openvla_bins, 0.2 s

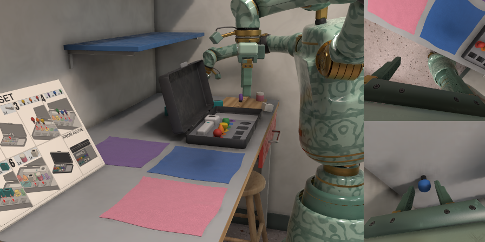R 79 -162 2120, -36 84 41, -41 26 -88, 49. L 171 -91 1060, 1 96 27, 11 -27 96, 110. Base. Camera 469, -1 -96 -27

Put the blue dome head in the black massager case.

124 138 132 128 128 128 113 128 128 128 128 128 128 255 128 128 128
